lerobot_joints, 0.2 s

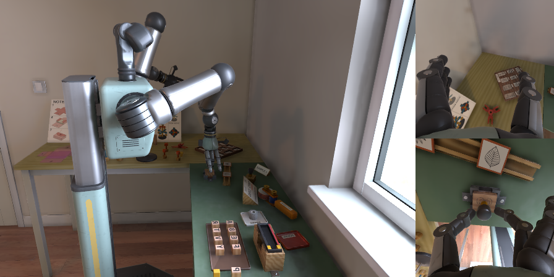R joints 113 -14 -120 93 -53 20 -71, 425 123 71, 0 0 -100, -2 -100 0, 35, tips 0 -27 145, 23 102 129, 0 25 147, -23 102 129. L joints 158 7 93 139 76 -14 -151, 400 567 392, 87 28 -40, 21 -95 -23, 126, tips 0 76 145, 23 -74 147, 0 -74 147, -23 -74 147. Torso joints 699. Base. Camera 34 -1100 627, 28 91 -31, 96 -29 2
{"right_j1.pos": 112.5, "right_j2.pos": -13.8, "right_j3.pos": -120.4, "right_j4.pos": 93.3, "right_j5.pos": -53.1, "right_j6.pos": 19.8, "right_j7.pos": -71.1, "right_grip.pos": 28, "right_thumb_x.pos": 0.0, "right_thumb_y.pos": -27.1, "right_thumb_z.pos": 145.0, "right_index_x.pos": 23.0, "right_index_y.pos": 102.2, "right_index_z.pos": 129.0, "right_middle_x.pos": 0.0, "right_middle_y.pos": 25.5, "right_middle_z.pos": 146.5, "right_ring_x.pos": -23.0, "right_ring_y.pos": 101.9, "right_ring_z.pos": 129.5, "left_j1.pos": 158.1, "left_j2.pos": 6.8, "left_j3.pos": 92.8, "left_j4.pos": 138.8, "left_j5.pos": 76.5, "left_j6.pos": -14.2, "left_j7.pos": -151.4, "left_grip.pos": 100, "left_thumb_x.pos": 0.0, "left_thumb_y.pos": 75.7, "left_thumb_z.pos": 144.9, "left_index_x.pos": 23.0, "left_index_y.pos": -74.1, "left_index_z.pos": 146.5, "left_middle_x.pos": 0.0, "left_middle_y.pos": -74.1, "left_middle_z.pos": 146.5, "left_ring_x.pos": -23.0, "left_ring_y.pos": -74.1, "left_ring_z.pos": 146.5, "t1.pos": 699.2, "forward.pos": 0.0, "left.pos": 0.0, "turn_left.pos": 0.0}

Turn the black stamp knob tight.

{"right_j1.pos": 112.9, "right_j2.pos": -14.2, "right_j3.pos": -120.8, "right_j4.pos": 93.1, "right_j5.pos": -52.6, "right_j6.pos": 20.0, "right_j7.pos": -73.5, "right_grip.pos": 28, "right_thumb_x.pos": 0.0, "right_thumb_y.pos": -27.4, "right_thumb_z.pos": 145.1, "right_index_x.pos": 23.0, "right_index_y.pos": 102.1, "right_index_z.pos": 129.1, "right_middle_x.pos": 0.0, "right_middle_y.pos": 25.6, "right_middle_z.pos": 146.4, "right_ring_x.pos": -23.0, "right_ring_y.pos": 102.2, "right_ring_z.pos": 129.2, "left_j1.pos": 158.0, "left_j2.pos": 6.8, "left_j3.pos": 92.8, "left_j4.pos": 138.8, "left_j5.pos": 76.5, "left_j6.pos": -14.2, "left_j7.pos": -151.4, "left_grip.pos": 100, "left_thumb_x.pos": 0.0, "left_thumb_y.pos": 75.7, "left_thumb_z.pos": 144.9, "left_index_x.pos": 23.0, "left_index_y.pos": -74.1, "left_index_z.pos": 146.5, "left_middle_x.pos": 0.0, "left_middle_y.pos": -74.1, "left_middle_z.pos": 146.5, "left_ring_x.pos": -23.0, "left_ring_y.pos": -74.1, "left_ring_z.pos": 146.5, "t1.pos": 699.2, "forward.pos": 0.0, "left.pos": -0.2, "turn_left.pos": 0.0}
